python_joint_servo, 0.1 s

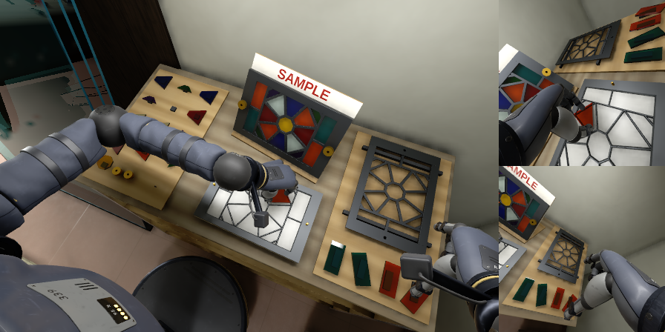R joints 11 107 0 118 92 -60 32, 460 -403 249, 0 0 -100, 100 0 0, 72, tips 15 -12 123, 15 106 124, 6 44 74, -10 40 66, -21 39 60. L joints 68 9 -81 98 42 -73 53, 490 -125 48, -2 -3 -100, -81 59 0, 21, tips 15 -20 124, 16 -68 125, 6 -45 63, -10 -43 56, -22 -42 51. Torso joints 666. Base. Camera 270 -194 708, 34 25 -91, 54 -84 -3
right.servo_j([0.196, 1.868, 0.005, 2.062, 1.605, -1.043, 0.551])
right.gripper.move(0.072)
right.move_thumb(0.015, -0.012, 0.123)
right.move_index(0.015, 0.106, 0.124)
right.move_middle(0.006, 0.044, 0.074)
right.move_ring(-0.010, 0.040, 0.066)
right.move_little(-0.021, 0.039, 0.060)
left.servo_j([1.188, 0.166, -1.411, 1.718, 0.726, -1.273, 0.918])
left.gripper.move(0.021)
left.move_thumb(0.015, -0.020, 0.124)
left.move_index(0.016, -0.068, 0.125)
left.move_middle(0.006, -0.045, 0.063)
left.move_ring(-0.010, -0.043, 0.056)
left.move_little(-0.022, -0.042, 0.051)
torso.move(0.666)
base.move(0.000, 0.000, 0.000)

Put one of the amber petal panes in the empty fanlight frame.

right.move_index(0.016, 0.106, 0.124)
right.move_ring(-0.010, 0.041, 0.066)
left.servo_j([1.184, 0.165, -1.414, 1.717, 0.722, -1.271, 0.918])
left.gripper.move(0.005)
left.move_thumb(0.016, -0.032, 0.122)
left.move_index(0.017, -0.057, 0.122)
left.move_ring(-0.010, -0.044, 0.055)
left.move_little(-0.021, -0.041, 0.051)
